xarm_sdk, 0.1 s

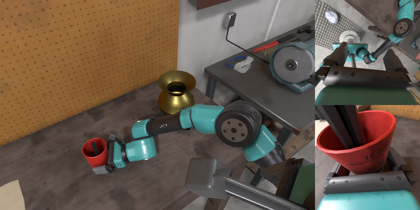R 833 -105 53, 77 61 -18, 62 -79 0, 94. L 327 9 506, 31 -27 -91, -6 -96 26, 94. Camera 379 135 765, 41 -60 -69, -84 -54 -3
right.set_servo_cartesian([833.0, -105.0, 52.9, 179.4, -79.7, 38.7])
right.set_gripper_position(850)
left.set_servo_cartesian([326.9, 8.5, 505.9, 164.0, -18.0, 1.7])
left.set_gripper_position(850)

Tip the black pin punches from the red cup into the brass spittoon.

right.set_servo_cartesian([833.5, -105.5, 53.8, 179.2, -79.7, 38.8])
left.set_servo_cartesian([326.8, 8.5, 505.9, 164.0, -18.0, 1.7])
